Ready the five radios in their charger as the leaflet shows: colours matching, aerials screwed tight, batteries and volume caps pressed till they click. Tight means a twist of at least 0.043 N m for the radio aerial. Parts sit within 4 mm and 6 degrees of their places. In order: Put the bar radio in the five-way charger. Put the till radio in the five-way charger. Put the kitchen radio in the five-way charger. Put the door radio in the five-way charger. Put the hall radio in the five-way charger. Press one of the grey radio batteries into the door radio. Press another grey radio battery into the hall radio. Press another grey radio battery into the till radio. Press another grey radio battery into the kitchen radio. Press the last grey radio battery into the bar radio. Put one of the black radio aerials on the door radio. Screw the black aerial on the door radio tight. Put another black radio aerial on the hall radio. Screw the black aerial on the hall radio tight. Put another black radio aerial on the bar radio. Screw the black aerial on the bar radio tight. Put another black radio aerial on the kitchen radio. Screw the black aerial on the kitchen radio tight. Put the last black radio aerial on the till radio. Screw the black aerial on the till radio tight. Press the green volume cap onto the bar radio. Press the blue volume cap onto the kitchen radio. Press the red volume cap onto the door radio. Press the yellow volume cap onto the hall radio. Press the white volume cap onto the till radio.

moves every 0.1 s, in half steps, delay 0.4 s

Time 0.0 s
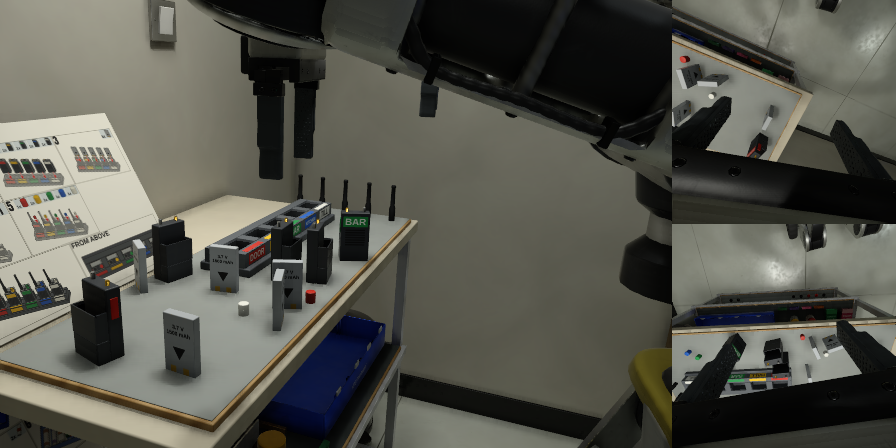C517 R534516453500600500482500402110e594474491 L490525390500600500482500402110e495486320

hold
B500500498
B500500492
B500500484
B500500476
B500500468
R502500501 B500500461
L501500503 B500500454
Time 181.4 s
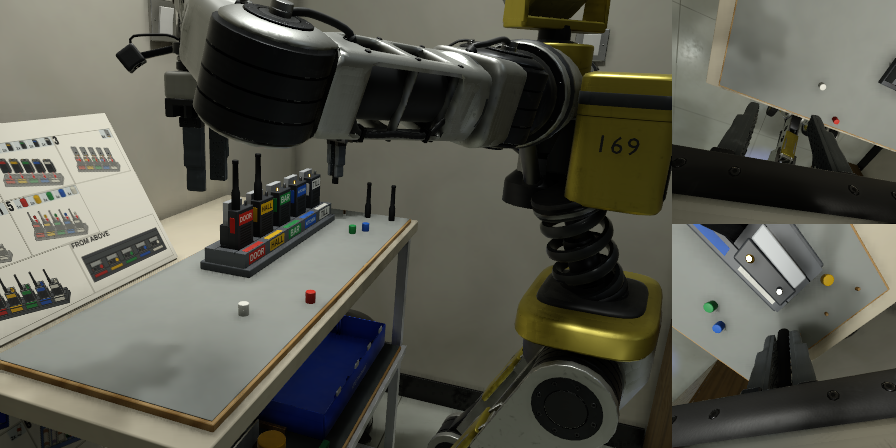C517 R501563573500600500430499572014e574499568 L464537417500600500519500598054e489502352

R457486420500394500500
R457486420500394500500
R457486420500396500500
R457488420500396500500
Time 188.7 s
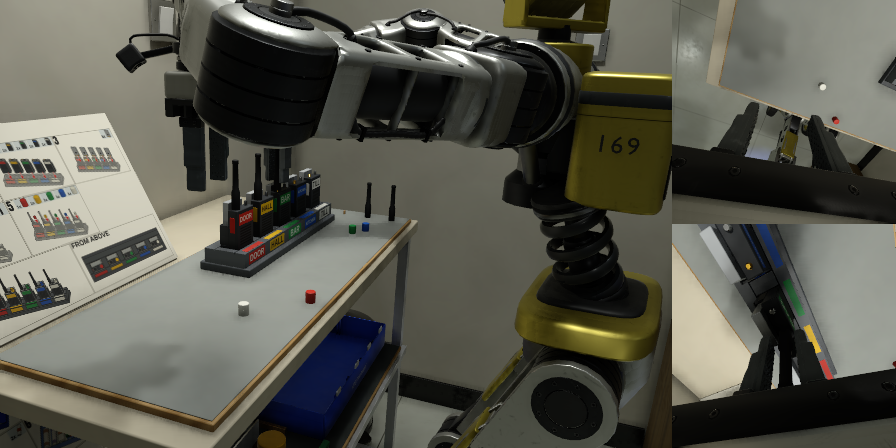C517 R474558523500600500589500454024e542487541 L464537417500600500519500598054e489502352

R500500500500380500500
R500500500502380501500
R500500500502380501500
R498500499500380500500e501508503
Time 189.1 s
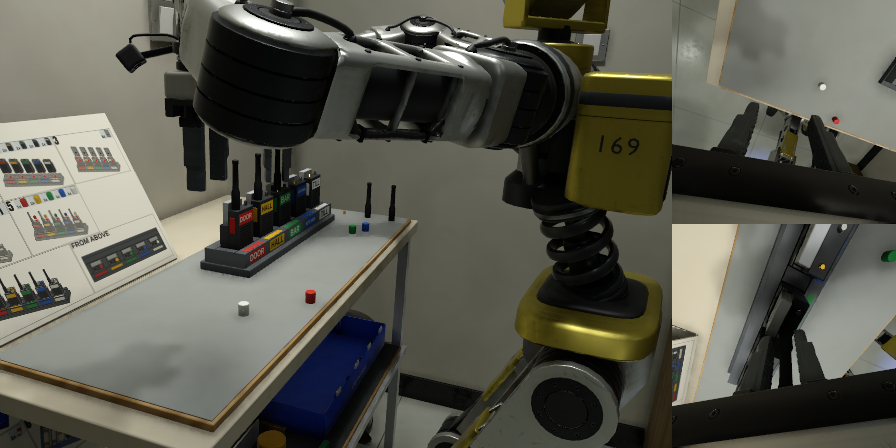C517 R473558523500600500591500541024e542490542 L464537417500600500519500598054e489502352

R498500499500380500500
R501500498500380500500
R503500499500380500500
R500500500500380500500
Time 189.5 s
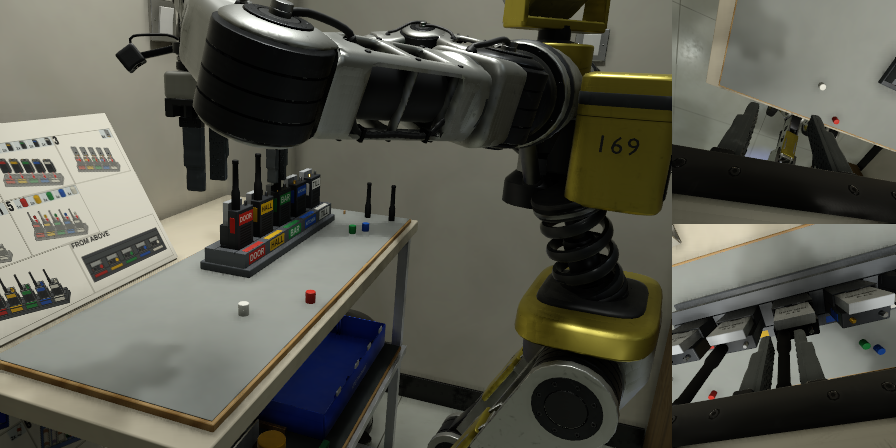C517 R474558523500600500526500597024e542492544 L464537417500600500519500598054e489502352

R500500500500380500500
R500500500500380500500
R500500500500380500500e500502500
R500500500500380500500
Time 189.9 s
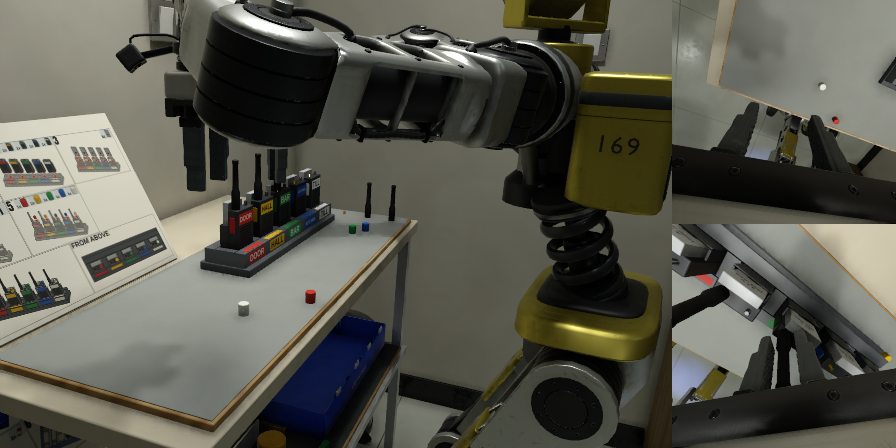C517 R474558523500600500441500581024e542495544 L464537417500600500520500598054e489502352

R500500500500380500500
R500500500500380500500
R502500501500380500500
R502500501502380501500
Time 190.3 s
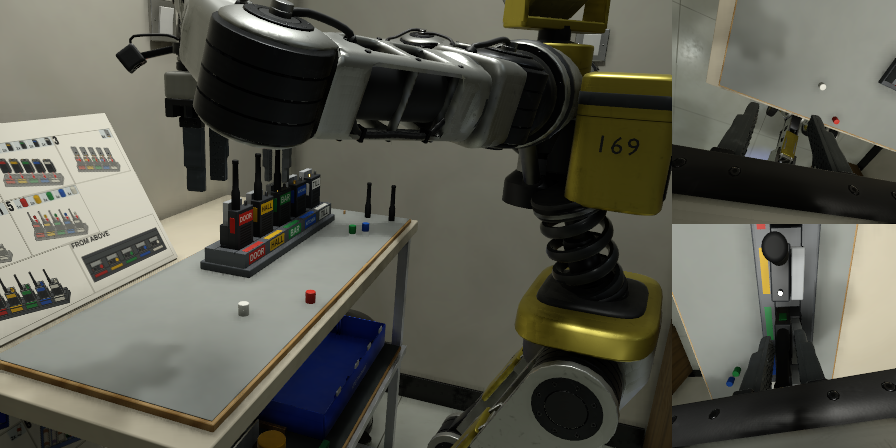C517 R474558523500600500400500505024e542496545 L464537417500600500519500598054e489503352

R500500500502380501500
R500500500500380500500
R500500500500388500486
R500500500500430500500
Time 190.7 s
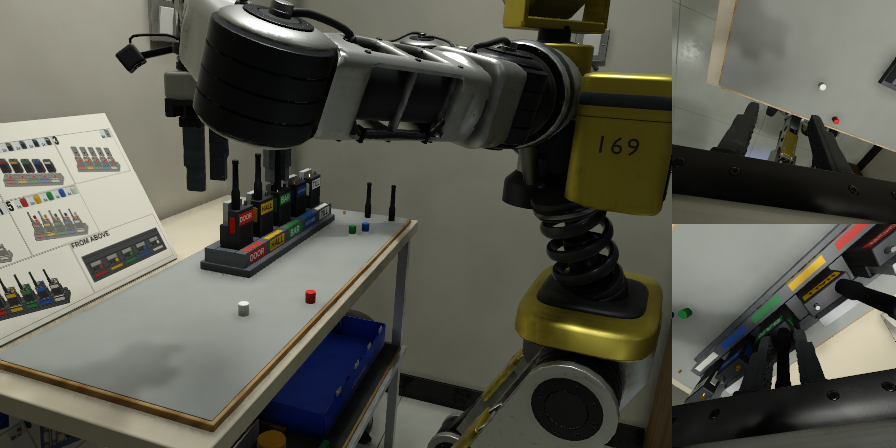C517 R474558523500600500433500425024e542498545 L464537417500600500519500598054e489503352

R500500500500474500500
hold
R500500500500508500495
R500500500500550500500e499488497
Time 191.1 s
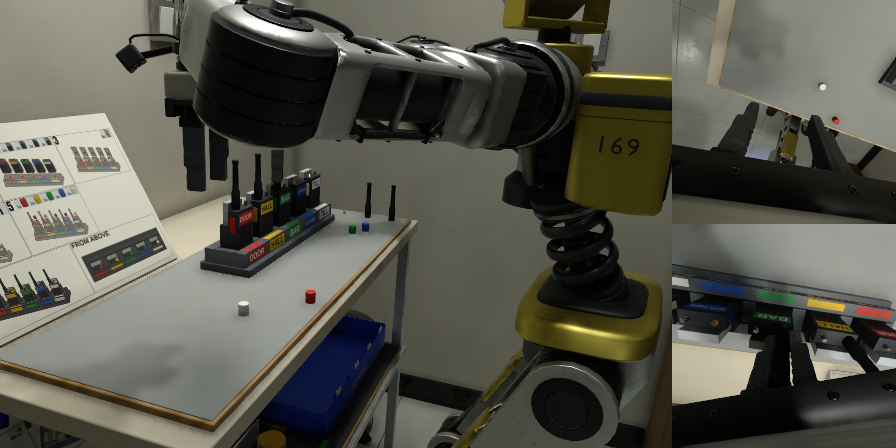C517 R474558523500600500513500401014e542500546 L464537417500600500520500598054e489503352

R500500500500594500500
R500500500500616500500
R500500500500620500500
R498500499500620500500
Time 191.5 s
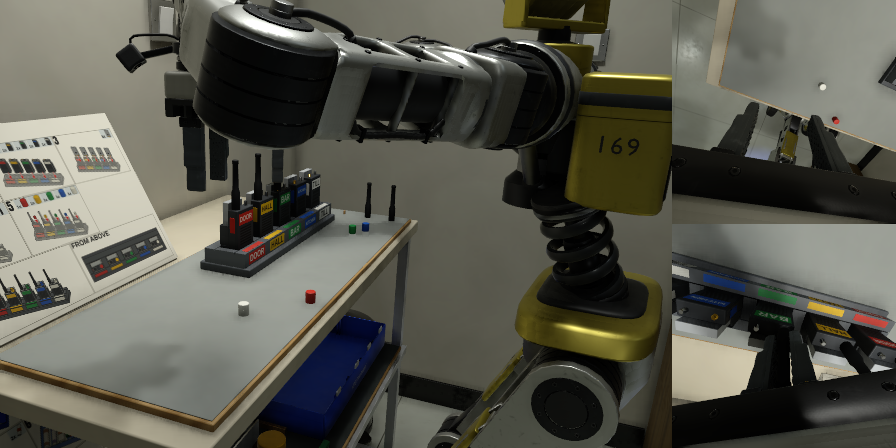C517 R474558523500600500508500400014e542500546 L464537417500600500520500598054e489503352

R498500499500620500500
R498500499500620500500
R498500499499620502500
R498500499499620502500
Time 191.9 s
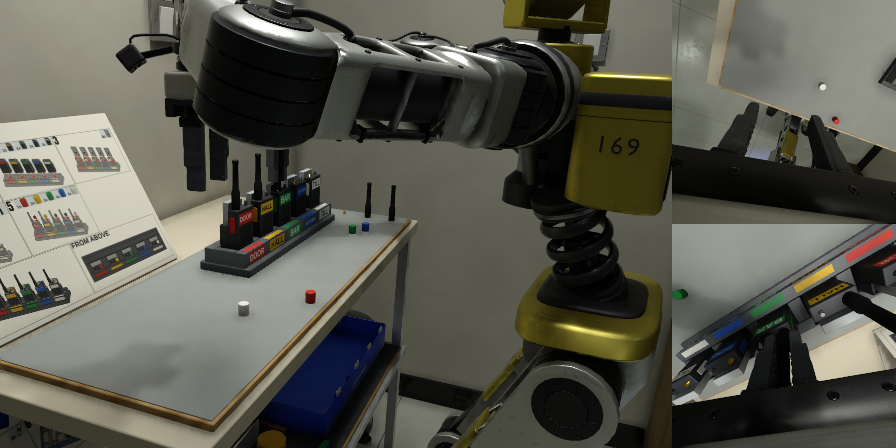C517 R474558523500600500431500428014e542498545 L464537417500600500520500598054e489503352

R500500500499620502500e502490501
R498500499499620502500
R498500499499620502500
R497500501499620502500
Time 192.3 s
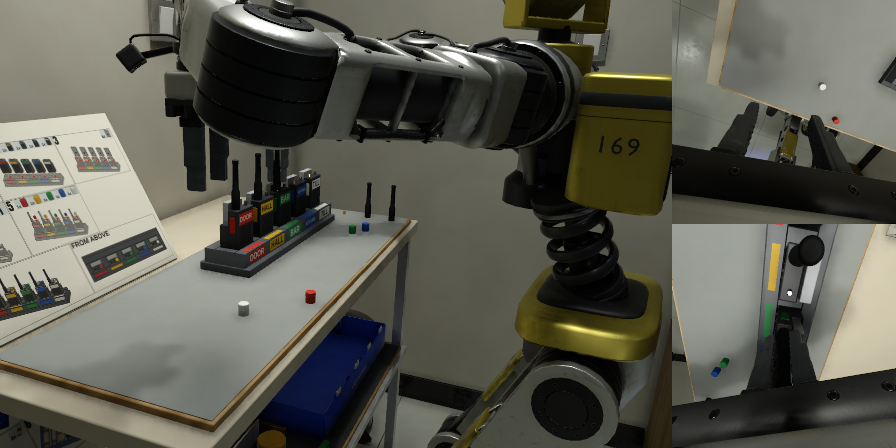C517 R474558523500600501400500509014e542497545 L464537417500600500520500598054e489503352

R499500502499620502500e501486498
R499500502500620500500
R500502500500620500500
R500502500500620500500
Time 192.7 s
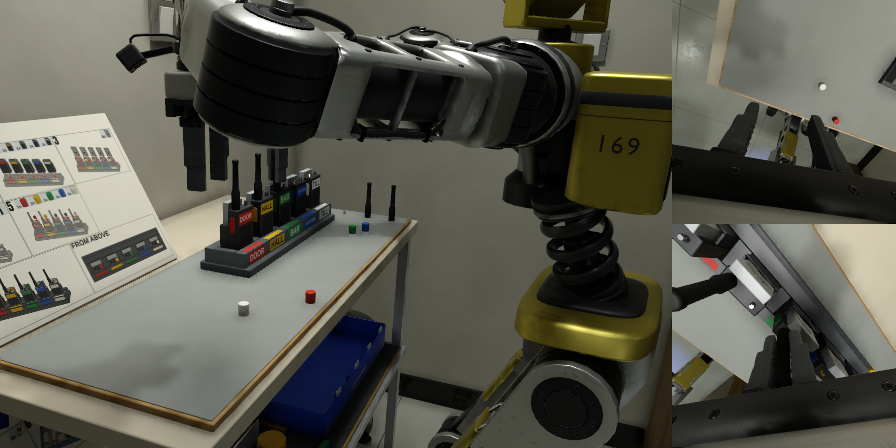C517 R474558523500600500444500583014e542495544 L464537417500600500520500598054e489502352

R500502500500620500500
R500502500500620500500
R499502502500620500500e499480491
R499502502500620500500
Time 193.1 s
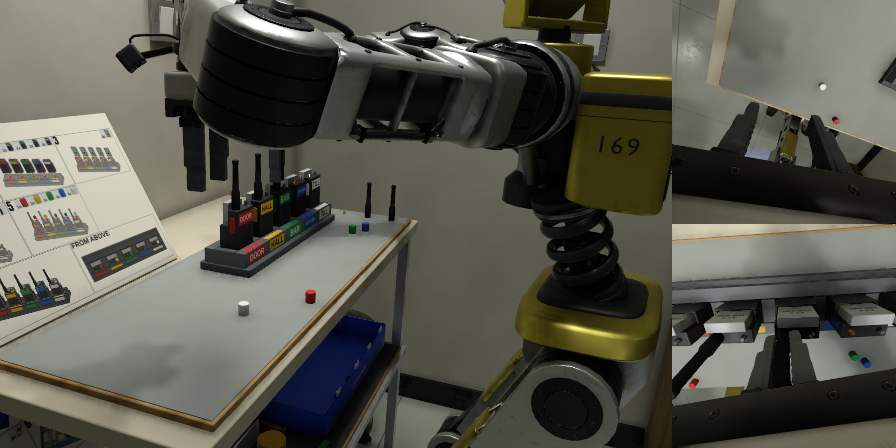C517 R474558523500600500529500596014e542493544 L464537417500600500519500598054e489503352

R499502502500622500500
R500502500500620500500
R500502500500620500500
R500502500499620502500
